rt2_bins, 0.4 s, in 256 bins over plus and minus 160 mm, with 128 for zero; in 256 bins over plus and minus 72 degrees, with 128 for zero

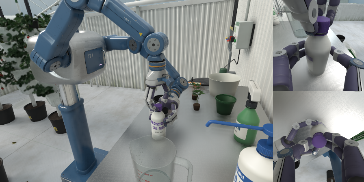R 594 -185 151, 0 -1 -100, -57 -82 1, 23, tips 0 -20 145, 12 19 146, -12 21 146. L 591 -180 86, -18 -94 -27, -98 19 -1, 49, tips 0 32 144, 12 -34 147, -12 -35 147. Camera 760 -716 451, -40 83 -39, 91 40 -8

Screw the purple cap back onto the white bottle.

0 128 128 128 128 128 128 237 128 112 137 128 140 134 128 143 135 128 128 128 128 128 128 184 128 145 135 128 113 133 128 112 134
